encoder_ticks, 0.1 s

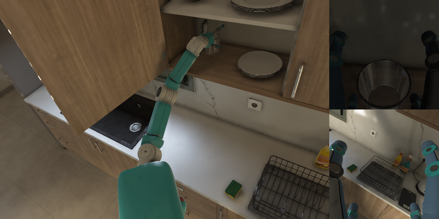R joints 54 80 10 82 -49 90 -88, 408 -394 1551, 42 86 -30, 74 -51 -43, 126, tips 0 -73 123, 72 0 123, 0 72 123, -72 0 123. L joints 105 79 -45 58 -149 83 -16, 500 688 1666, 61 75 -26, 67 -30 68, 126, tips 0 73 123, 73 0 123, 0 -73 123, -72 0 123. Torso joints 614. Camera 125 -437 2327, 3 71 -70, 97 -19 -15
2666,2959,2163,2979,1485,3075,1043,126,0,-73,123,72,0,123,0,72,123,-72,0,123,3244,2952,1533,2702,356,2992,1869,126,0,73,123,73,0,123,0,-73,123,-72,0,123,614

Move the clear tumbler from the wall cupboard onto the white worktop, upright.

2667,2959,2163,2979,1485,3075,1043,126,0,-73,123,72,0,123,0,72,123,-72,0,123,3249,2941,1529,2668,350,2967,1858,126,0,73,123,73,0,123,0,-73,123,-72,0,123,614
